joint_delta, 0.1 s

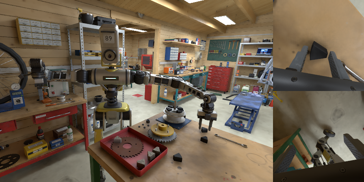R joints 105 106 -78 124 -78 114 80, 243 -442 212, 1 0 -100, -86 -50 0, 110. L joints 59 81 -67 60 -90 81 -44, 366 639 28, 0 0 -100, 38 93 0, 48. Torso joints 418. Base. Camera 1182 96 500, -96 9 -26, 9 100 3

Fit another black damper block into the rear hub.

L501501501500499501500453 B500500500
